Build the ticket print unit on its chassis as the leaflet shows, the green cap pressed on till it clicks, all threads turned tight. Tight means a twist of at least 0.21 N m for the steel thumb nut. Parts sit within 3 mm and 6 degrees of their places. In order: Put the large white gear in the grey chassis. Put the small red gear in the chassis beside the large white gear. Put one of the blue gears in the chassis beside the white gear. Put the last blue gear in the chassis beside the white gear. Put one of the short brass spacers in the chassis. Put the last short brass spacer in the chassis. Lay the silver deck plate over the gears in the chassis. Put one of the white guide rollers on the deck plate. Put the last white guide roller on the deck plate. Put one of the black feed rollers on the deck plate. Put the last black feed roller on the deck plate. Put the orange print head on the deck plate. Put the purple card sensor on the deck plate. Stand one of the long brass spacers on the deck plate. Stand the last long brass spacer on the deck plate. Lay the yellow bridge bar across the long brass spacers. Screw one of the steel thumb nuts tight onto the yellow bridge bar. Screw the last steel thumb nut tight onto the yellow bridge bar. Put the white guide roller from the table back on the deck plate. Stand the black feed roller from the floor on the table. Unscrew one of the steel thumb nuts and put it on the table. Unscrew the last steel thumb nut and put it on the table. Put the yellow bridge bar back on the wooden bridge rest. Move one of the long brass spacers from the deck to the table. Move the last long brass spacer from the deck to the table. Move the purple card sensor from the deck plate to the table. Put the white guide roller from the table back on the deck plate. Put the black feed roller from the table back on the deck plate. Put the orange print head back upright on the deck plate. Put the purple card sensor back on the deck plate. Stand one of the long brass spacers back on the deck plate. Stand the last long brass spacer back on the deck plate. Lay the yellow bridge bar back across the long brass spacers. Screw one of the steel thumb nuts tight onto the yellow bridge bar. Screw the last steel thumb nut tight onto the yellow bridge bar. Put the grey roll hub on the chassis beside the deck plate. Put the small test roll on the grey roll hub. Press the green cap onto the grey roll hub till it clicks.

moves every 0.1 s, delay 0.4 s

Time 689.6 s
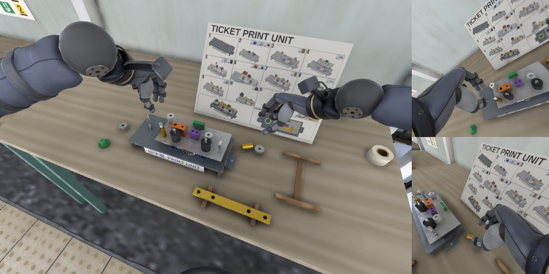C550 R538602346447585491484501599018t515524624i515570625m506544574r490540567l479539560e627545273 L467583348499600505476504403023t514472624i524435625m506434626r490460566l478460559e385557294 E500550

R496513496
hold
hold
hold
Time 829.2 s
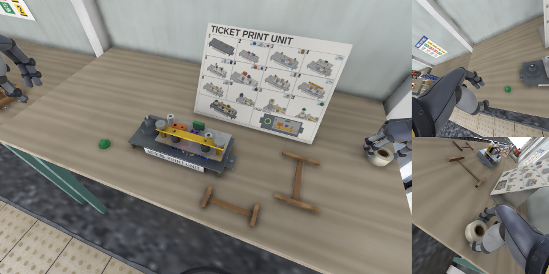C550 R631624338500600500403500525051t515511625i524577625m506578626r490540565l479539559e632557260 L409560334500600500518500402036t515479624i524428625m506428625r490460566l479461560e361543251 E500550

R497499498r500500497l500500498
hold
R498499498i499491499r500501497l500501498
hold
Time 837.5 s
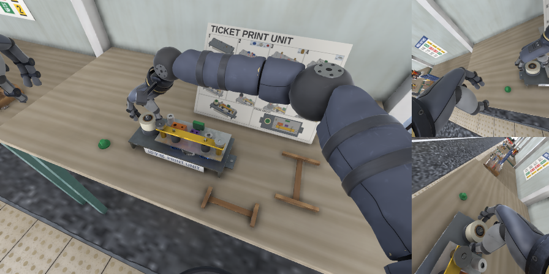C550 R454609360501600499406501535063t515507625i524586626m506586625r490541563l478540556e545552317 L409560334500600500518500402036t515479624i524428625m506428625r490460566l479461560e361543251 E500550

R545479491500514500500e551476494 L506547517501492500500
R549485490500517500500r500499501l501499501e553478490 L505548516501491500500
R549488489500518500500e551483487 L504549515500491500500
R549489489500518500500e548485484 L503549513500491500500
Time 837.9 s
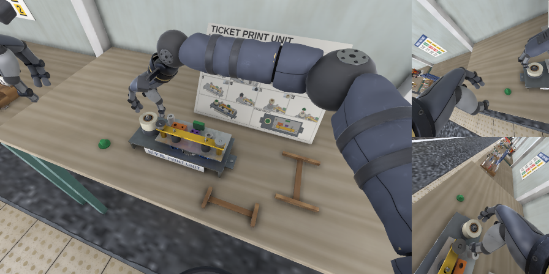C550 R458600360501600499408501538064t515507625i524586626m507586625r490541565l478540558e553545317 L411563337500600500520500402037t515479624i524428625m506427625r490460566l479461560e362543255 E500550

R549490490500519499500 L503549512501491500500
R549490490500519499500 L502547509501493500500
R549490490499519499500 L501546506500496500500
R550490490499519500500e542495475 L501543504
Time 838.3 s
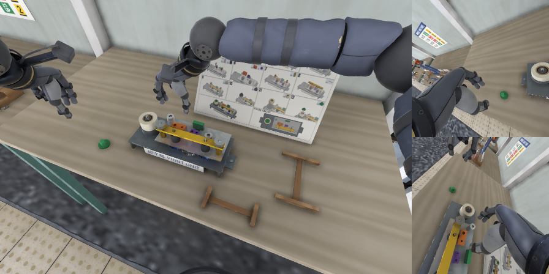C550 R480590356500600500420500560064t515507625i524586626m507586625r490540566l479539560e573534313 L413586346500600500533500406037t515479624i524428625m506427625r490460566l479461560e364546261 E500550

R550490490500519500500e540495473 L501540502501499500500
R550489490500518499500e538498472 L500531500
R549489490500518499500e535500471 L498521499
R549490490500518499500e534503470 L498511498
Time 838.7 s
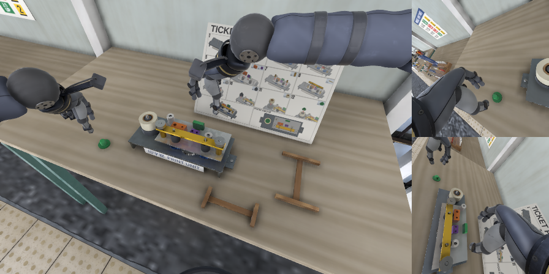C550 R499586353500600500437500577064t515507625i524586626m507586625r490540566l479539560e591528305 L415603350500600500542500409037t515479624i524428625m506427625r490460566l479461560e366550268 E500550

R550491490499516499500e534506468 L499504498
R549493490499512499500e532509467 L499501499
R544497491500508499500e529513468
R530504493e521514477
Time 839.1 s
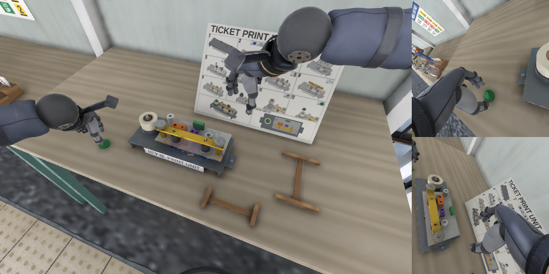C550 R524581349499600501463499593064t515507625i524586626m507586625r490540566l479539560e606526293 L415619351500600500544500410037t515479624i524428625m506427625r490460566l479461560e367554270 E500550

R516509496
R505508498
hold
hold
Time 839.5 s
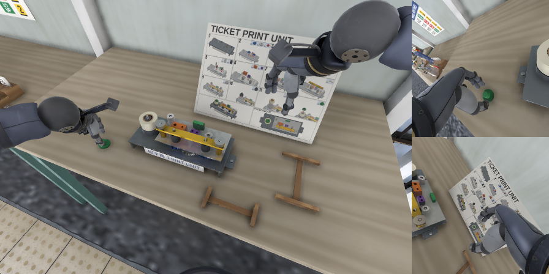C550 R543578346499600500481500598064t515507625i524586626m507586625r490540566l479539560e619528280 L415620351500600500544500410037t515479624i524428625m506427625r490460566l479461560e367555271 E500550

hold
hold
hold
R498500499 L500501499
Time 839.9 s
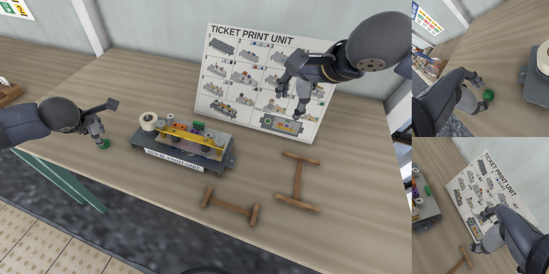C550 R550580344500600501482499598064t515507625i524586626m507586625r490540566l479539560e622531276 L415620351500600500544500410037t515479624i524428625m506427625r490460566l479461560e367555270 E500550

hold
hold
R498500499 L499501499
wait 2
R498500498 L498508499t500495500i500505500m500505500
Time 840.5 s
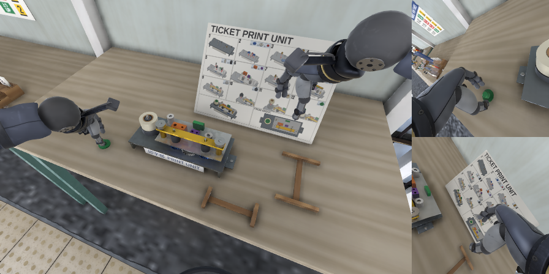C550 R549580344500600500482500598064t515507625i524586626m507586625r490540566l479539560e622531277 L416620351500600500544500410037t515479624i524428625m506427625r490460566l479461560e367555271 E500550

L497514499
L497515498499500499500i500505500m500505500
L498513499t500496500i500506500m500505500
L499509499500500500500i500505500m500505500
Lt500496500i500506500m500505500
Lt500496500i500506500m500505500
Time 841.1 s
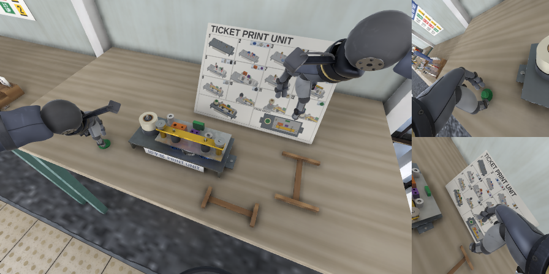C550 R549580344500600500482500598064t515507625i524586626m507586625r490540566l479539560e622531277 L415623351500600500544500410030t515475624i524431626m506430625r490460566l479461560e368556271 E500550

Lt500496500i500506500m500505500
Lt500501500i500501500m500505500
Lm500505500
Li499500499m500505500
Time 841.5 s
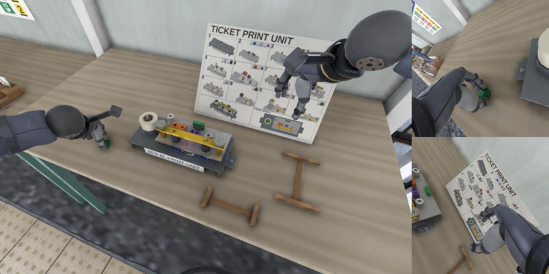C550 R549580344500600500482500598064t515507625i524586626m507586625r490540566l479539560e622531277 L415626352500600500544500410021t515472624i524437626m506436625r490460566l479461560e368557271 E500550

Lt500498500i499503499m501500500
Lt500490498i499506499m500501499r500500499l500500499
Lt501484496i499508498m500504498r500500497l500500497
L498500499t502481494i498510496m499507496l501500497
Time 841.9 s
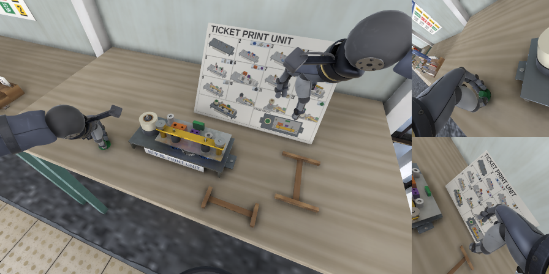C550 R549580344500600501482500598064t515507625i524586626m507586625r490540566l479539560e622531277 L415626351500600500544500410015t515471625i524440626m506442625r490460566l479461560e368557272 E500550

L499493499i499508497m499508496r500500497
L501482500t501488497i499505498m500507497r500500497l501499498
L507470501500502500500t500489497l500500498e505488511
L515462502500505500500r500500497l500500498e507485515
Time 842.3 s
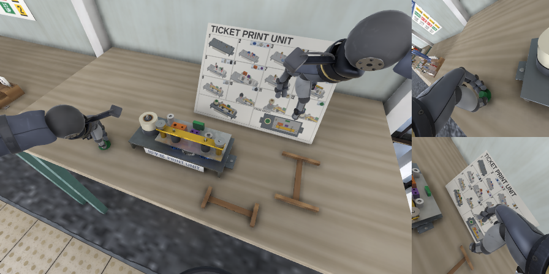C550 R549580344500600501482500598064t515507625i524586626m507586625r490540566l479539560e622531277 L415626351500600500544500410011t515469624i524443626m506443625r490460565l478461558e368557272 E500550

L525461504500508500500i499505499r500500497l500500498e513484521
R499501499 L533465506500510500500
L539469508500510500500r499499498l500499498
L542473509500510500500
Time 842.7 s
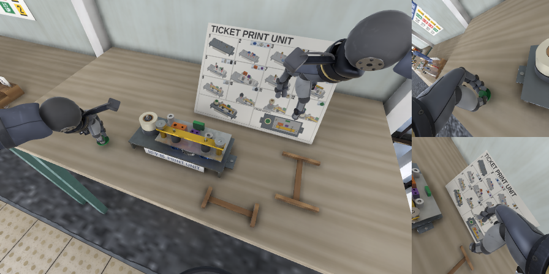C550 R549580344500600500482500598064t515507625i524586626m507586625r490540566l479539560e622531277 L417619352500600500543500410010t515468624i524444625m506443625r490460561l479460555e368554271 E500550

L544477509500511500500
L543481508500510500500r500499499l500499499
L539492507501507499500e530493533
L532504506501504499500e528498529
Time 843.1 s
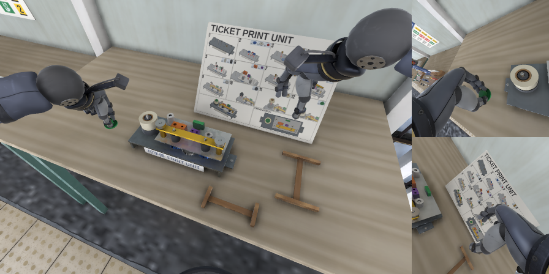C550 R549580344500600500482500598064t515507625i524586626m507586625r490540566l479539560e622530277 L430602355500600500530500405010t515468624i524444626m507443625r490460558l479460553e372548278 E500550

L519513503r500499499l500500499e521502521
L507516501500501500500
L500510499
L498504498
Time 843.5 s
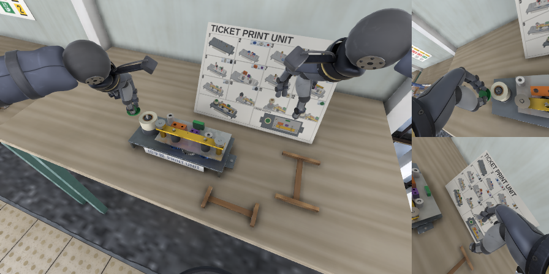C550 R549580344500600501482500598064t515507625i524586626m507586625r490540566l479539560e622530277 L447595358500600500518500402010t515468624i524444626m507443625r490459557l478459552e381545290 E500550

hold
hold
L499504501500500499500
L499506502
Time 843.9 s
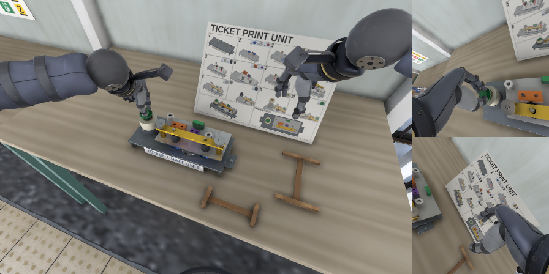C550 R549580344500600500482500598064t515507625i524586626m507586625r490540566l479539560e622530277 L454599360500600500515500401010t515468624i524444626m507443625r490458556l478458551e384546293 E500550

L499507501
L499506499
L498505499
L498505499
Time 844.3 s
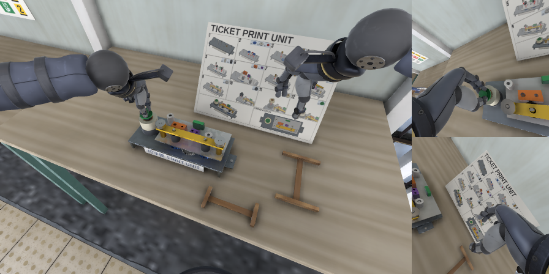C550 R549580344500600501482500598064t515507625i524586626m507586625r490540566l479539560e622530277 L454600360500600500515500401010t515468624i524444626m507443625r490458556l478458551e384546293 E500550

hold
hold
hold
hold
